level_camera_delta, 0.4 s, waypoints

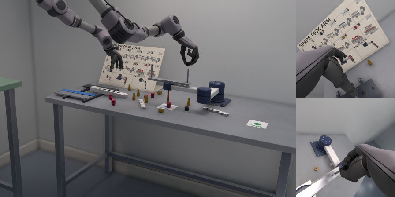R 219 302 1726, 0 100 0, 100 0 5, 14, tips 15 33 124, 22 60 124, 5 62 125, -12 43 56, -28 40 51. L -186 423 2087, 0 100 0, -45 0 -89, 96, tips 15 12 123, 26 -105 124, 5 -106 125, -16 -106 122, -40 -102 103. Base. Camera 564, 1 28 96, 100 -3 0

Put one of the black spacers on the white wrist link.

R500506502500500500486t500508498i500498499m500493498r500500500l500500500 L500500500
